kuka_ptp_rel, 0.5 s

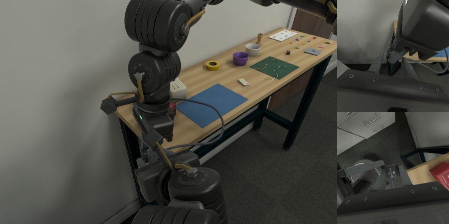R joints 105 50 -112 116 -68 0 -58, 496 -317 95, 13 10 -99, 53 -85 -1, 33. L joints 71 -11 -94 88 -24 -45 -86, 481 -293 100, 46 -73 -51, -84 -53 0, 50. Torso joints 685. Camera 392 20 496, 12 -76 -63, -99 -12 -4

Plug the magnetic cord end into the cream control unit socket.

R: PTP_REL {A1 0.03, A2 -0.07, A3 0.07, A4 0.28, A5 -0.05, A6 -0.06, A7 0.34}
R: GRIP(19.9)
L: PTP_REL {A1 -0.01, A2 -0.05, A3 -0.01, A4 -0.11, A5 0.01, A6 0.06, A7 -0.02}
L: GRIP(19.6)
